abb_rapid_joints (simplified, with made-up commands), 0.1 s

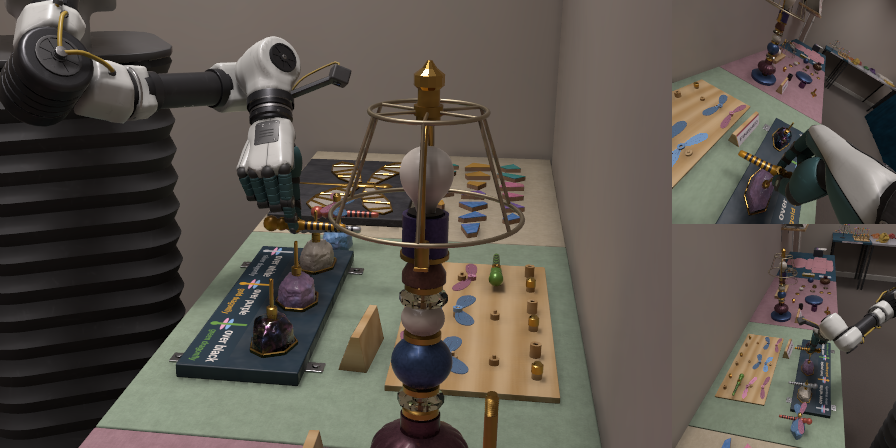R joints -29 47 124 9 -109 143, 227 -488 137, 17 -10 -98, -49 -87 0, 2, tips 15 34 124, 16 56 125, 7 45 63, -10 43 56, -22 41 51. Torso joints 418. Base. Camera -144 -1670 526, 33 89 -30, 94 -34 0
MoveAbsJ [-29.0,47.3,123.8,8.8,-109.5,143.4], v10, fine, tool0;
g_MoveTo 2.1;
Set_thumb [15.0,33.6,123.9];
Set_index [16.0,56.3,125.5];
Set_middle [6.6,45.0,62.9];
Set_ring [-9.9,43.0,55.9];
Set_little [-21.7,41.4,51.2];
Set_torso [418.1];
Set_base [0.0,0.0,0.0];

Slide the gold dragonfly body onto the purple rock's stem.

MoveAbsJ [-27.4,44.7,122.3,6.8,-109.8,141.8], v150, fine, tool0;
g_MoveTo 0.0;
Set_thumb [16.7,46.6,119.9];
Set_index [17.9,43.1,120.4];
Set_middle [6.6,45.0,62.8];
Set_ring [-10.0,43.3,55.6];
Set_little [-21.3,41.4,51.2];
